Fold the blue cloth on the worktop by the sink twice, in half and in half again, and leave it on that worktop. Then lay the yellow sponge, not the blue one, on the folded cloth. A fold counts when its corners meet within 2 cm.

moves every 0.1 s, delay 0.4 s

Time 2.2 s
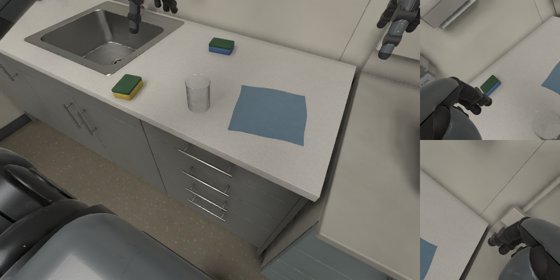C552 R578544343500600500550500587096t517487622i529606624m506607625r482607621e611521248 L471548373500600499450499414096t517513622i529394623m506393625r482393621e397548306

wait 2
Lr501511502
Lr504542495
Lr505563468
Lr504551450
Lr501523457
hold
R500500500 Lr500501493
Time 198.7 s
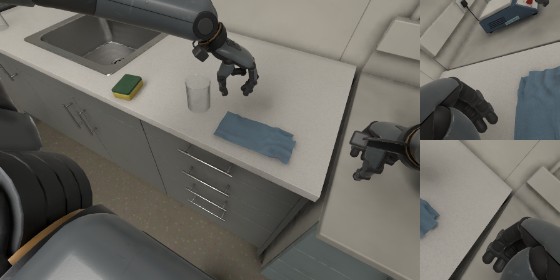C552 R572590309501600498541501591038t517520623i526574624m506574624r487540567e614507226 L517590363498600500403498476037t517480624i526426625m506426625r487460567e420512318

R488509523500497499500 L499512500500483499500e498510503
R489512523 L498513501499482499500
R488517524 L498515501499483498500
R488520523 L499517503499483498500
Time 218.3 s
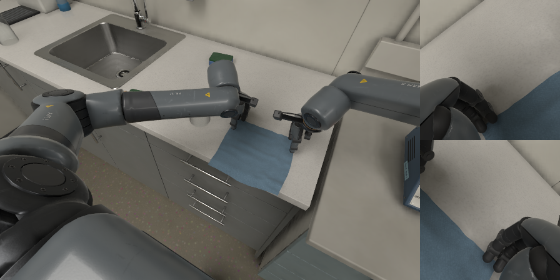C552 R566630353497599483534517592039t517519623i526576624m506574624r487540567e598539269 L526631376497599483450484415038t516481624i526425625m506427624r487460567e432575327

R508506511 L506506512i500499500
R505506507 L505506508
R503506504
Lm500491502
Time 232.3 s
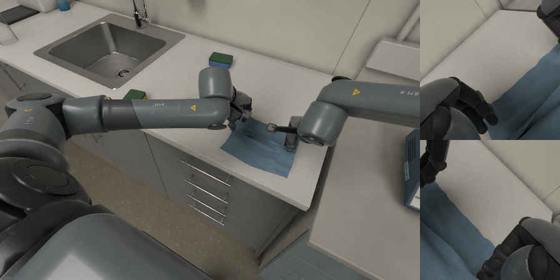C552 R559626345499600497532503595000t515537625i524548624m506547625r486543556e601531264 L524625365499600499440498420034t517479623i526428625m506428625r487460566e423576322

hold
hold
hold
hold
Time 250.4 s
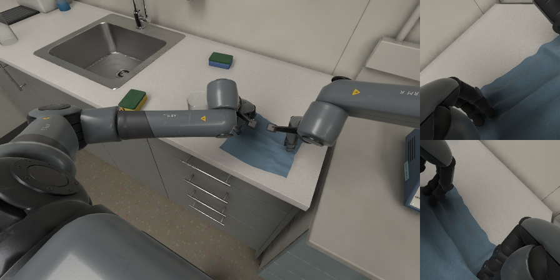C552 R559626345499600498532503595000t515537625i524548624m506547625r486543556e601531264 L527632367499600498441498420037t517470622i527416625m506416624r487460565e426580321

hold
L499504500500500500500
hold
L500504500
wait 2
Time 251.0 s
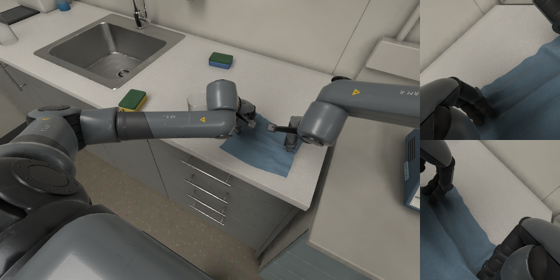C552 R559626345499600498532503595000t515537625i524548624m506547625r486543556e601531264 L527633367500600499440499420037t517470622i527416625m506416624r487460565e425581321

hold
hold
L499505500500500500500
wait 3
Li499509500m500508500
Lm500507501
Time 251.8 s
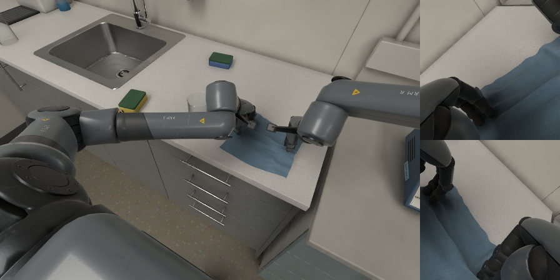C552 R559626345499600498532503595000t515537625i524548624m506547625r486543556e601531264 L527633367501600500440501420037t517470622i527416625m506416624r487460565e425581320

Li499509500m500507501
Lm500506500
hold
L499505499i500502500
hold
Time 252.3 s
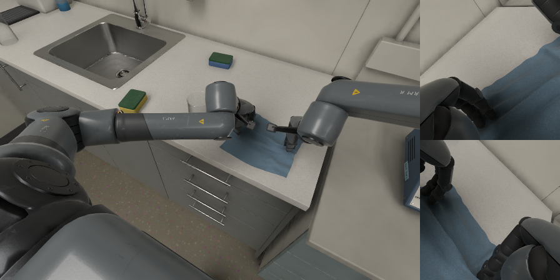C552 R559626345499600497532503595000t515537625i524548624m506547625r486543556e601531264 L527633367501600501440501420031t517470622i526422625m506421624r487460565e425581320

hold
hold
R499496501
R498492502500499500500
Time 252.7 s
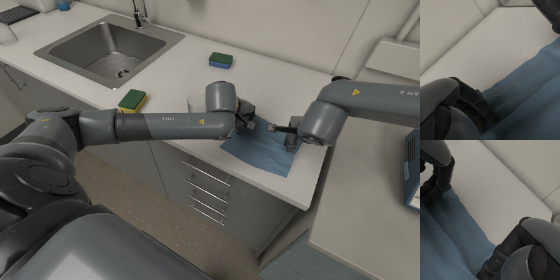C552 R559626345499600497532503595000t515537625i524548624m506547625r486543556e601531264 L527633367501600501440501420028t517470622i526425625m506426624r487460565e425581320

R498489503500498500500 Li500503500
R498488504500498500500 Li500502500
R498488504500497500500
R497489504 Li500502500
R498491503500498500500 Li500503500
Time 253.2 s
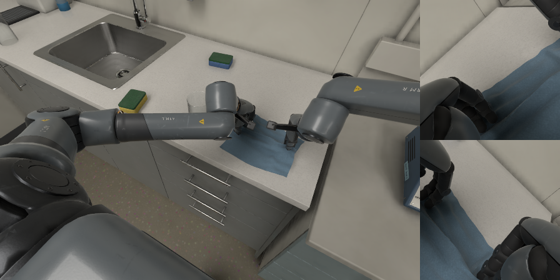C552 R558623346499600498531503595000t515537625i524547624m506547625r486543556e601529264 L527633367501600501440501420027t517470622i526425625m506426624r487460565e425581320

R499494502
R499497501 Li500504500
Li500504500
hold
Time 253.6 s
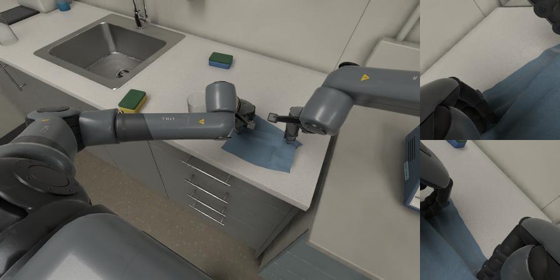C552 R557618347499600498527502596000t515537625i524547624m506547625r486543556e601527263 L527633367501600501440501420027t517470622i526426625m506426624r487460565e425581320

hold
Li500501500
Li500499500
R501501502 Li500498499
Li500496500
Li500498500
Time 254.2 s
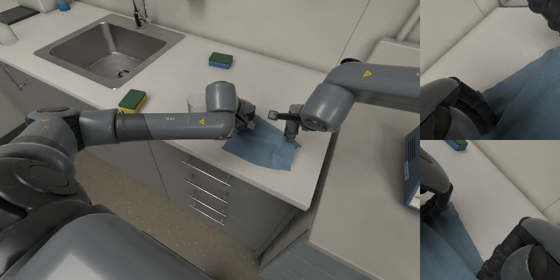C552 R557617347499600498527502596000t515537625i524547624m506547625r486543556e601527263 L527633367501600501440501420026t517470622i526429625m506427624r487460565e425581320

R500501501
Li500500501
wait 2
L499501500
L499497500i500499500
L500491501499500501500
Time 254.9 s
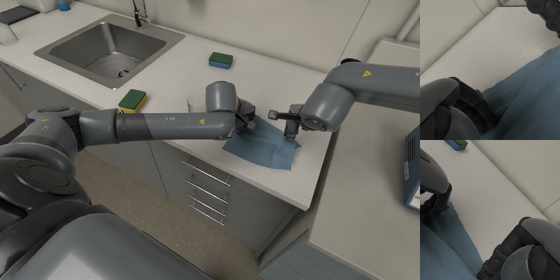C552 R557618348499600498527502596000t515537625i524547624m506547625r486543556e601527263 L527633367501600500440501420026t517470622i526427625m506427624r487460565e425581320

L500485500499501501500
L500486499
L500491499
L500496500
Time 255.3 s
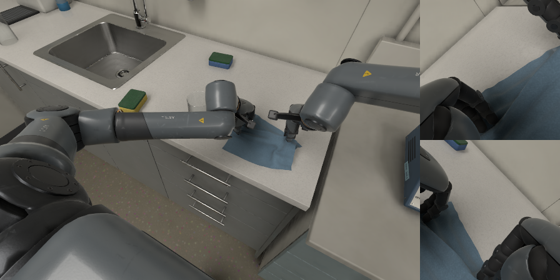C552 R557618348499600497527503596000t515537625i524547624m506547625r486543556e601527263 L527631366500600499441499420026t517470622i526426625m506427624r487460565e425580321

hold
Lt500506501i500503500m500502500r500500502
L500498500t499508501
L501495500i500502500
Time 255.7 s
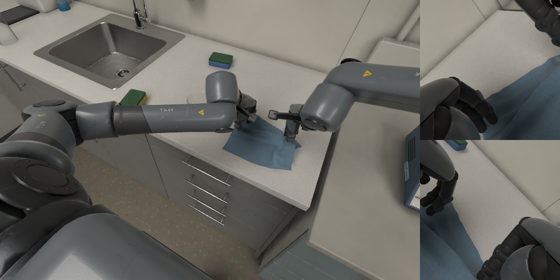C552 R557618348499600498527503596000t515537625i524547624m506547625r486543556e601527263 L527627366499600499440499420027t517470622i526426625m506427624r487460565e425578322

L501495500501500499500
hold
hold
R500499500
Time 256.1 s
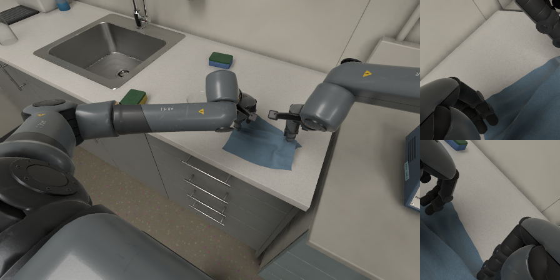C552 R557618348499600498527503596000t515537625i524547624m506547625r486543556e601527263 L527626367499600499440499420031t517476623i526429625m506428624r487460566e425578322

R500496501
R500492501500501500500
R500489502
R500487502500501500500
R500487502500502500500
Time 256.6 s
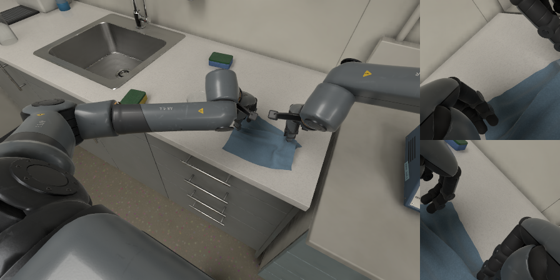C552 R557617348499600497527503596000t515537625i524547624m506547625r486543556e601527263 L527625367500600500440500420032t517477623i526429625m506429624r487460566e424578322

R500488502
R500490502
R500493501
hold
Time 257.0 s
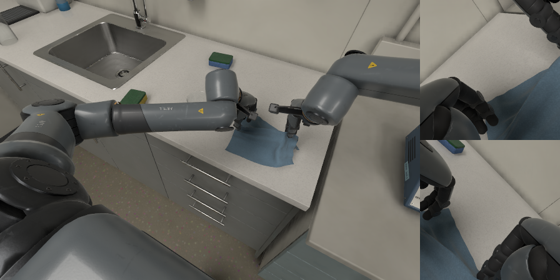C552 R557612349499600498528502596000t515537625i524547624m506547625r486543556e601525262 L527625367500600500440500420032t517477623i526429625m506429624r487460566e424578322

hold
hold
hold
hold
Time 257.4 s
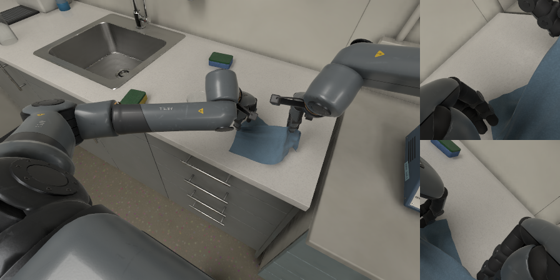C552 R557609349499600498529503596000t515537625i524547624m506547625r486543556e601524262 L527625367500600500440500420032t517477623i526429625m506429624r487460566e424578322

R500499500
hold
L502499498500499500500
R500500500 L505498496500495500500
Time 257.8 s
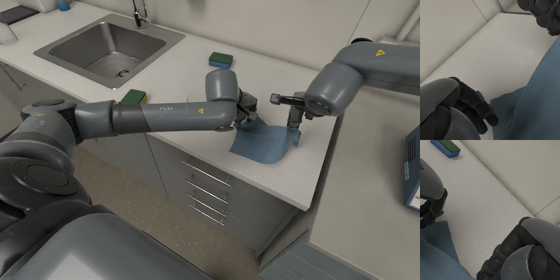C552 R557609349499600497529503596000t515537625i524547624m506547625r486543556e601524262 L527625367500600500440500420032t517477623i526429625m506429624r487460566e424578322

L507502495500494500500
L507509495500495501500
L505512497
L503511498
L500507500
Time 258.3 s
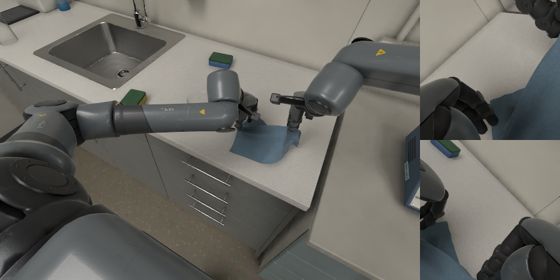C552 R557609349499600497529503596000t515537625i524547624m506547625r486543556e601524262 L528625365500600500443500418032t517477623i526429625m506429624r487460566e427580322

L500503500
hold
hold
R500500500
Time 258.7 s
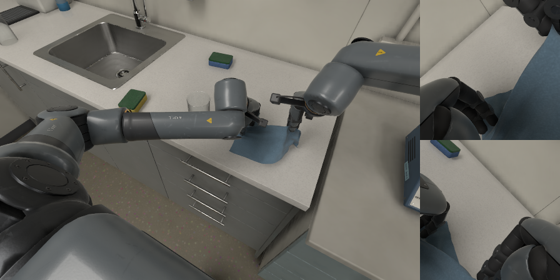C552 R557609349499600497529503596000t515537625i524547624m506547625r486543556e601524262 L530630364499600500446499416032t517477623i526429625m506429624r487460566e428582321

hold
L500502500
L500504499
L500505499
L499504500
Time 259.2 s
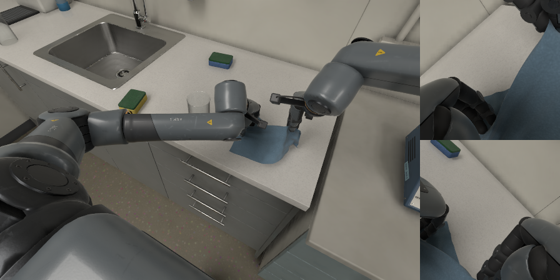C552 R557609350499600497529503596000t515537625i524547624m506547625r486543556e601524262 L530630364499600500446499416032t517477623i526429625m506429624r487460566e429582321

L499504500
L500504500
L500504500
L500504500
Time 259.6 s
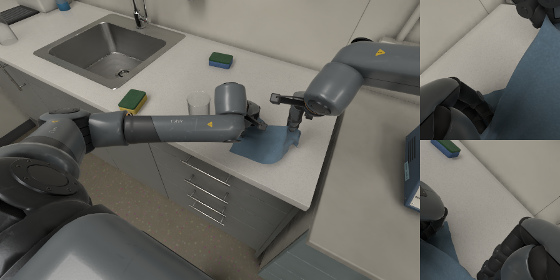C552 R557609350499600497529503596000t515537625i524547624m506547625r486543556e601524262 L530632364499600500446499416032t517477623i526429625m506429624r487460566e429583321

L500504500500500500500
hold
Lt501500501
Li500499500
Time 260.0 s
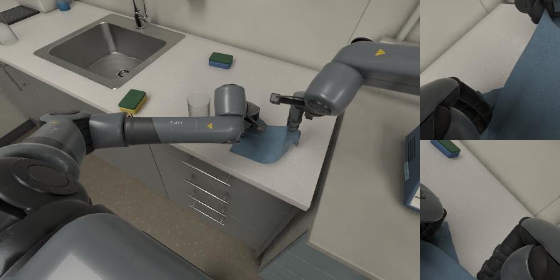C552 R557609350499600498529503596000t515537625i524547624m506547625r486543556e601524262 L530632365500600500446500416032t517477623i526429625m506429624r487460566e429584321

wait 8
Lt501495500i500505500m500504500
Lt500495500
L500505500499500500500t500494500i500505500m500504500
Lt501494499i500505500m500504500
L499505501t501494499i500505500m500504500
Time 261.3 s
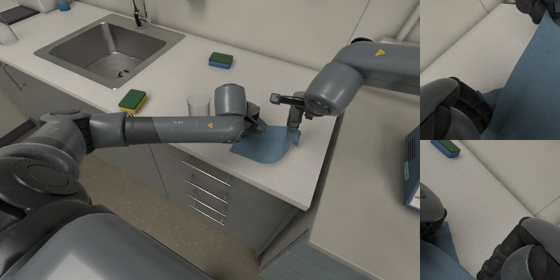C552 R557609350499600498529503596000t515537625i524547624m506547625r486543556e601524262 L530632365500600500446500416031t516477624i526430625m506429624r487460566e429583321

L499505501500500501500t501493499i500505500m500504500
Li500505500m500504500
Li500504500m500504500
L499505499t500497500i500504500m500504500
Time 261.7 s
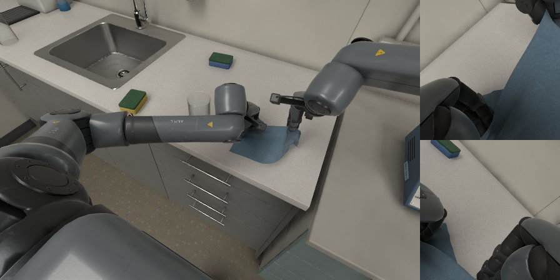C552 R557609350499600498529503596000t515537625i524547624m506547625r486543556e601524262 L530632365500600499446499416021t516474624i525437625m506435624r487460566e429583321

Li500504500m500504500
L499506499t500497500i500504500m500504500
R500501501500501500500 Lt500496500i500504500m500504500
Lt500496500i500504500m500504500
